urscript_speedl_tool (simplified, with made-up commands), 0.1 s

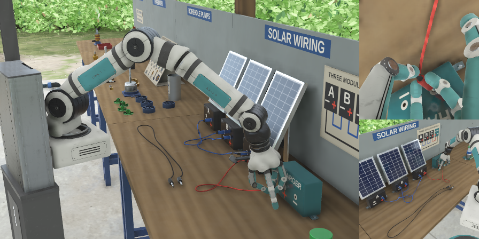R 268 673 1338, 25 97 7, 94 -26 24, 14, tips 0 -13 143, 90 -29 145, 13 9 143, -13 9 143, -90 -29 145. Base. Camera 719, -1 31 95, 100 3 0

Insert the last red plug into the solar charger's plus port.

speedl(in_tool([-0.002, 0.005, -0.011, 0.00, 0.00, 0.00]), a=5)
rq_move(255)
set_thumb([0.000, 0.000, 0.000])
set_index([0.000, 0.000, 0.000])
set_middle([0.000, 0.000, 0.000])
set_ring([0.000, 0.000, 0.000])
set_little([0.000, 0.000, 0.000])
set_base([0.000, 0.000, 0.00])
